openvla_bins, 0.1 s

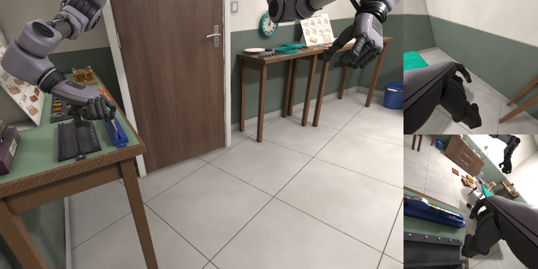R -286 -24 656, 16 90 40, 98 -20 4, 22, tips 15 22 108, 23 73 110, 5 43 74, -11 40 66, -27 37 60. L 311 -166 575, -58 68 45, 3 -53 85, 32, tips 15 -14 109, 24 -79 111, 5 -43 74, -11 -40 66, -27 -38 59. Base. Camera 1197, -6 -88 -47

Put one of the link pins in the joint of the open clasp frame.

128 130 128 130 127 129 22 128 130 128 128 126 128 128 128 128 128 128 128 128 128 128 128 128 128 128 128 128 86 128 128 128 128 128 128 128 128 128 128 128 128 128 128 128 128 128 128
